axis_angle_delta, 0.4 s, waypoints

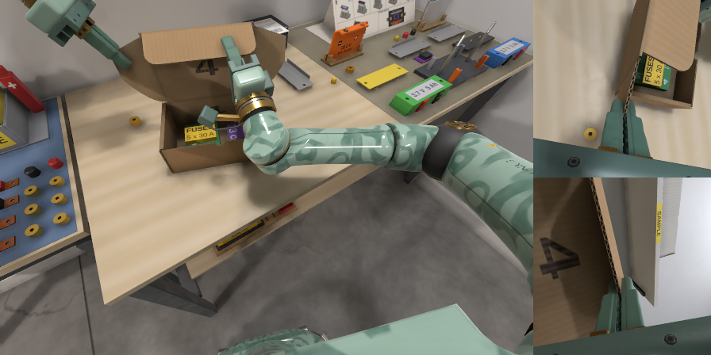R 645 -44 203, 91 17 38, -39 0 92, 2. L 687 158 178, -4 -50 -87, -100 0 4, 2. Base. Camera 206 -16 409, 55 -13 -82, -22 -98 0

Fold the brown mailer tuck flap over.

right position: -2.7 -0.6 0.1; rotation: 0.01 1.00 -0.02 10.8; gripper: 1.9
left position: -0.4 0.0 0.0; rotation: -0.21 -0.98 -0.06 1.6; gripper: 0.0
base: 0.0 0.0 0.0
